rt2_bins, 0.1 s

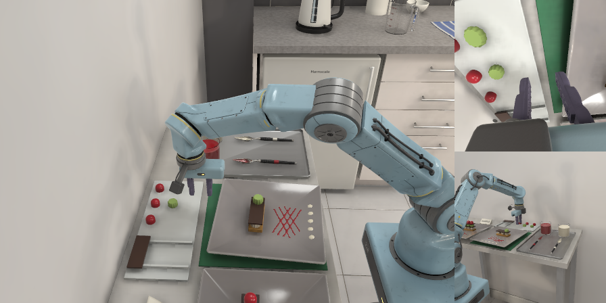R 645 -47 62, -1 -1 -100, -100 3 1, 33. Camera 507 718 728, 6 -81 -58, -100 -6 -2

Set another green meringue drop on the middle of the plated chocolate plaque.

0 143 127 124 128 127 129 139
